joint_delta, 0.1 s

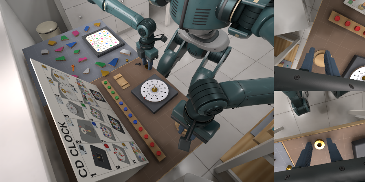R joints 97 28 -107 127 -93 76 -71, 307 -67 774, -1 0 -100, 18 98 0, 36. L joints 94 51 -90 89 -88 93 -141, 510 289 857, 1 0 -100, 1 -100 0, 25. Torso joints 255. Base. Camera 719 321 1332, -38 -45 -81, -71 70 -6

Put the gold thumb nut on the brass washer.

R504499497499501497499500 L501500500500500501500500 B500500500
